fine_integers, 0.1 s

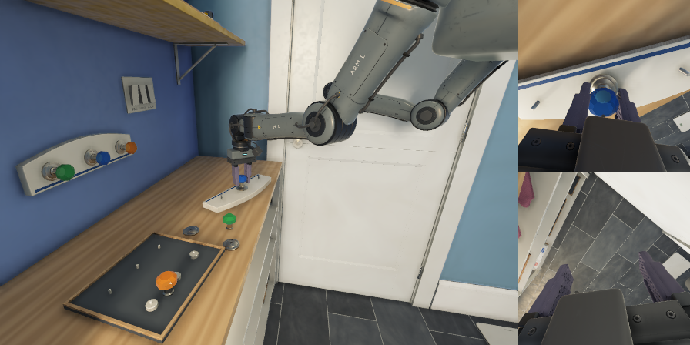R 544 -154 158, 0 0 -100, 0 -100 0, 94. L 565 278 53, 0 0 -100, -7 -100 0, 36. Base. Camera -170 708 405, 77 -53 -35, -56 -83 2
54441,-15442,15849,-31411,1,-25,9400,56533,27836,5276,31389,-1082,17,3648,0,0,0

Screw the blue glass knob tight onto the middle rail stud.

54244,-15506,15803,-31417,1,-1,9400,55859,27846,4078,31384,-1194,11,2748,4,-7,2
